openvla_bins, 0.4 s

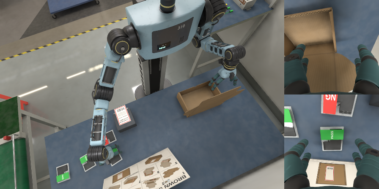R -184 350 883, 7 39 92, 85 -51 15, 103, tips 19 -60 131, 19 60 131, -19 60 131, -19 -60 131. L 477 -62 912, 14 62 78, 97 -22 1, 112, tips 19 66 132, 19 -66 131, -19 -66 131, -19 66 131. Base. Camera 1811, -7 -39 -92

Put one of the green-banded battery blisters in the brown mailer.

132 142 155 128 128 128 211 128 133 128 128 123 128 128 123 128 128 134 128 128 128 128 128 128 128 255 128 128 128 128 128 128 128 128 128 128 128 128 128 128 128
